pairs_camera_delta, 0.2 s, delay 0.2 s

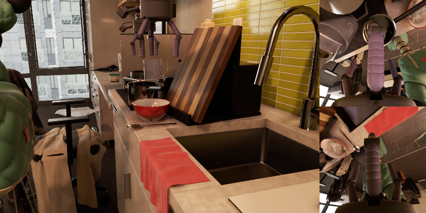R -8 -137 719, 0 97 24, 29 23 -93, 91. L -70 -228 1187, 1 97 25, 28 24 -93, 100. Camera 1205, 0 -97 -24

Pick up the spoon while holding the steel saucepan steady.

R: position x=+3 y=+6 z=+23 rotation rx=-0.1 ry=-13.7 rz=-3.3 grip=-13 | L: position x=-23 y=+8 z=+3 rotation rx=+7.2 ry=+9.7 rz=-3.5 grip=-29
